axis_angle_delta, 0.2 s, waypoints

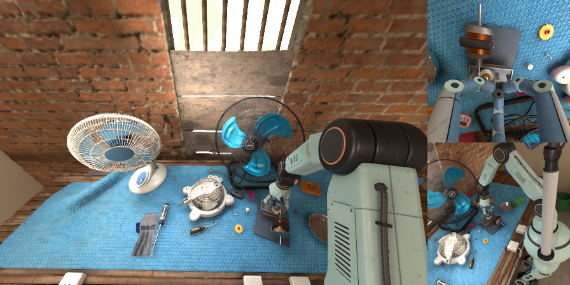R 456 -92 881, 0 1 -100, 68 73 0, 14, tips 0 -15 131, 13 7 132, -13 7 132. Base. Camera 57 211 1569, 80 1 -60, 1 -100 0

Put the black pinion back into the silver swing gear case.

position: 1.2 -3.6 -0.4; rotation: -0.98 -0.14 -0.12 0.4; gripper: 0.0; thumb: 0.0 0.4 -0.2; index: -0.6 -0.3 -0.3; middle: 0.6 -0.3 -0.3
